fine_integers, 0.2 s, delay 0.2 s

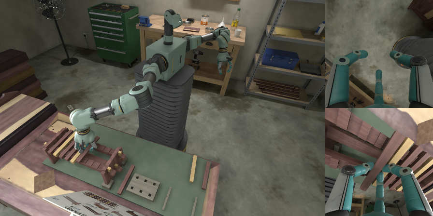R -16 -765 169, -15 -3 -99, -97 -18 16, 17, tips 0 -21 146, 10 10 143, -11 10 143. L 386 238 274, 26 -5 -97, -14 -99 2, 59, tips 0 37 146, 33 -19 147, -33 -19 147. Base. Camera 600 -1051 969, -37 64 -67, 85 52 3
-1556,-76501,16859,23180,-19331,-1541,1729,0,-2139,14644,1032,976,14348,-1053,974,14342,38563,23826,27352,30734,-2138,4047,5926,0,3728,14624,3283,-1875,14667,-3281,-1876,14667,0,0,0

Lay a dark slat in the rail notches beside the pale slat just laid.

-1363,-76664,15746,23183,-19335,-1539,268,0,-1138,14226,751,383,14132,-766,380,14122,38554,23834,27353,30732,-2137,4066,5969,0,3751,14629,3290,-1877,14675,-3289,-1878,14675,-8,-2,1
